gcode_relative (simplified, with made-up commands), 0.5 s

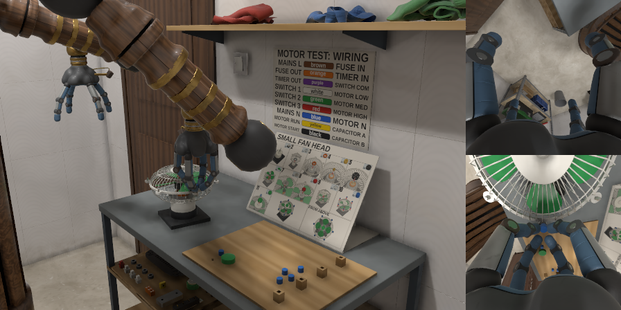R 562 -33 163, 1 0 -100, 39 -92 0, 18, tips 0 -21 177, 22 1 178, 0 17 176, -16 0 175. L 561 561 324, 0 0 -100, 0 -100 0, 195, tips 0 110 179, 110 0 179, 0 -110 179, -110 0 179. Base. Camera -330 -930 634, 73 62 -28, 64 -77 -1

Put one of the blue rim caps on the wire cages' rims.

T1 G91 G1 X0.4 Y0.6 Z-4.8 A0.0 B0.0 C0.0 S15.4
